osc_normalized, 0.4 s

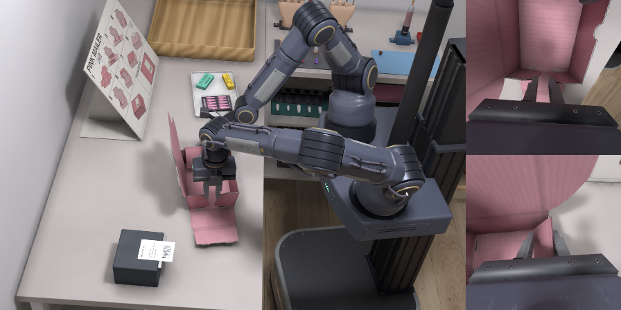R 546 -76 42, 63 0 -78, -1 -100 -1, 35. L 517 92 70, 2 0 -100, -100 1 -2, 20. Base. Camera 704 1253 1393, -14 -69 -71, -99 15 5

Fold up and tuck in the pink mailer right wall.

[0.000, -0.056, 0.002, -0.002, -0.006, -0.007, 0.57, 0.002, 0.003, -0.001, 0.000, 0.000, 0.000, 0.60, 0.000, 0.001, 0.002]
